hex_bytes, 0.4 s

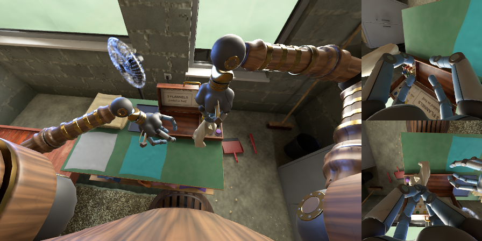R 116 485 321, 0 100 -1, -64 1 77, 3, tips 0 -10 179, 4 2 181, -4 13 182, -14 0 178. L -63 669 332, 62 79 -4, -60 44 -67, 65, tips 0 42 178, 42 0 179, 0 -42 179, -42 0 179. Camera 1708, 0 85 53, 100 0 0

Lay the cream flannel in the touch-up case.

7FB8127FB802809994FFF800800800800800800800800800800800800800800800800800800AB4800800800800800800800800800800800800
